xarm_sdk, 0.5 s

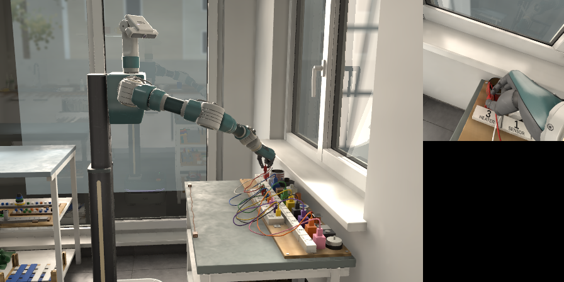R 686 39 888, 5 39 -92, 100 -4 3, 5, tips 17 33 124, 16 60 125, 7 45 63, -10 43 56, -22 42 50. Base. Camera 183 -1980 1434, 11 97 -20, 99 -12 1
arm.set_servo_cartesian([686.4, 38.8, 887.6, 177.9, -23.1, 88.4])
arm.set_gripper_position(40)
arm.move_thumb(17.4, 33.2, 124.3)
arm.move_index(15.5, 60.4, 125.1)
arm.move_middle(6.6, 45.1, 62.9)
arm.move_ring(-9.9, 43.4, 55.7)
arm.move_little(-21.9, 41.8, 50.3)
base.move(0.0, 0.0, 0.0)

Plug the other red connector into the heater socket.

arm.set_servo_cartesian([686.1, 39.2, 881.5, 177.8, -23.2, 88.3])
arm.set_gripper_position(0)
arm.move_thumb(17.3, 48.3, 119.0)
arm.move_index(17.5, 46.3, 120.1)
arm.move_middle(6.5, 45.2, 63.4)
arm.move_ring(-10.0, 43.6, 55.6)
arm.move_little(-21.9, 41.7, 51.3)
base.move(-0.1, -0.1, 0.0)
